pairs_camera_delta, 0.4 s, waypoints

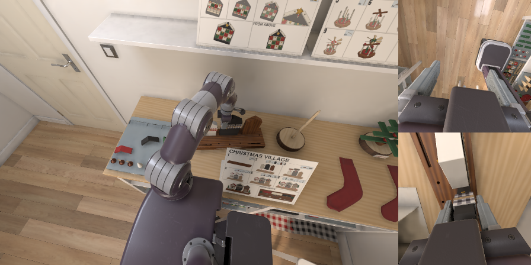R 149 -56 974, 0 51 86, -3 -86 51, 46. L -433 708 299, 0 52 86, 17 -84 51, 94. Base. Head -80 59. Camera 962, 0 -52 -86

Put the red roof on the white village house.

R: position x=-10 y=-42 z=-71 rotation rx=+0.2 ry=+0.1 rz=-0.1 | L: position x=+0 y=+0 z=+0 rotation rx=+0.0 ry=+0.1 rz=+0.0
